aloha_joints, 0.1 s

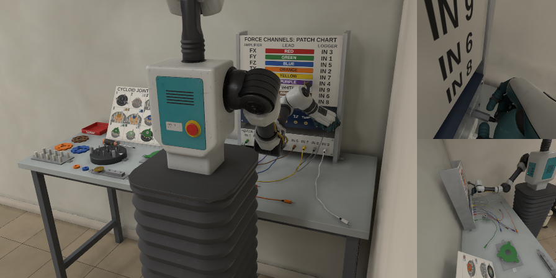R joints 39 -6 66 -43 -80 100, 643 -284 167, 48 1 -88, 0 -100 -1, 10, tips 18 29 106, 18 65 108, 6 43 74, -10 41 64, -22 40 58. Torso joints 439. Base. Camera -932 -480 736, 84 40 -36, 42 -91 -5
[0.686, -0.106, 1.148, -0.758, -1.402, 1.750, 0.10, 0.018, 0.029, 0.106, 0.018, 0.065, 0.108, 0.006, 0.043, 0.074, -0.010, 0.041, 0.064, -0.022, 0.040, 0.058, 0.439, 0.000, 0.000, 0.000]

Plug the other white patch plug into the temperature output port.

[0.684, -0.105, 1.179, -0.760, -1.421, 1.729, 0.10, 0.018, 0.029, 0.107, 0.018, 0.065, 0.108, 0.006, 0.043, 0.075, -0.010, 0.041, 0.066, -0.022, 0.040, 0.058, 0.439, 0.000, 0.000, 0.000]
